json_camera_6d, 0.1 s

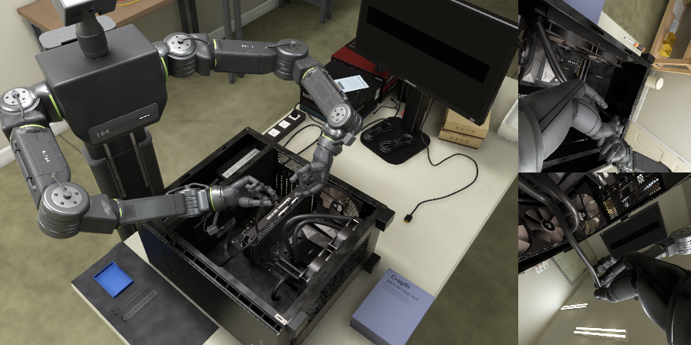R 27 67 1080, 81 17 -56, 56 -50 66, 2, tips 12 29 106, 20 40 105, 6 46 107, -8 37 47, -18 35 42. L 90 34 1079, -86 43 -27, -27 -84 -47, 18, tips 13 -18 104, 12 -61 105, 5 -36 62, -8 -34 55, -18 -33 50. Base. Camera 1169, -2 -68 -73
{"right": {"position": [0.027, 0.067, 1.080], "rotation": [0.172, 0.847, 0.503, 0.557, -0.505, 0.659], "gripper": 0.002, "thumb": [0.012, 0.029, 0.106], "index": [0.020, 0.040, 0.105], "middle": [0.006, 0.046, 0.107], "ring": [-0.008, 0.037, 0.047], "little": [-0.018, 0.035, 0.042]}, "left": {"position": [0.090, 0.034, 1.079], "rotation": [0.430, 0.334, -0.839, -0.267, -0.841, -0.471], "gripper": 0.018, "thumb": [0.013, -0.018, 0.104], "index": [0.012, -0.061, 0.105], "middle": [0.005, -0.036, 0.062], "ring": [-0.008, -0.034, 0.055], "little": [-0.018, -0.033, 0.050]}, "base": [0.000, 0.000, 0.000]}

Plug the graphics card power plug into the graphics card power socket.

{"right": {"position": [0.027, 0.067, 1.080], "rotation": [0.173, 0.848, 0.501, 0.558, -0.504, 0.659], "gripper": 0.000, "thumb": [0.013, 0.045, 0.101], "index": [0.019, 0.036, 0.103], "middle": [0.005, 0.038, 0.103], "ring": [-0.008, 0.037, 0.046], "little": [-0.018, 0.035, 0.042]}, "left": {"position": [0.091, 0.034, 1.080], "rotation": [0.431, 0.333, -0.838, -0.267, -0.840, -0.472], "gripper": 0.019, "thumb": [0.013, -0.018, 0.104], "index": [0.012, -0.061, 0.105], "middle": [0.005, -0.036, 0.062], "ring": [-0.009, -0.034, 0.055], "little": [-0.018, -0.033, 0.049]}, "base": [0.000, 0.000, 0.000]}
